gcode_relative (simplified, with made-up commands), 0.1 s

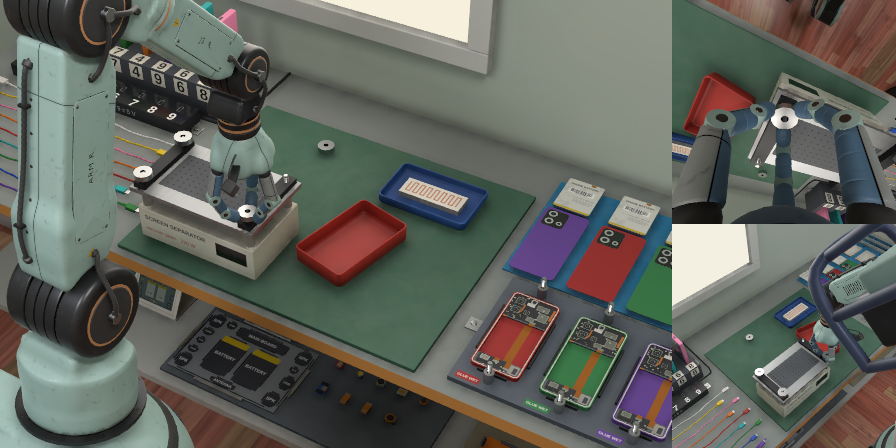R 313 -7 143, 0 -1 -100, 9 100 -1, 23, tips 0 -19 147, 17 10 146, -17 9 146. Base. Camera -679 -787 1222, 63 40 -66, 52 -85 -2

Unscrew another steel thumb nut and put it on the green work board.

G91 G1 X0.0 Y0.0 Z0.0 A0.0 B0.1 C11.7 S8.0
M100 (index) 0.4 -1.7 -0.4
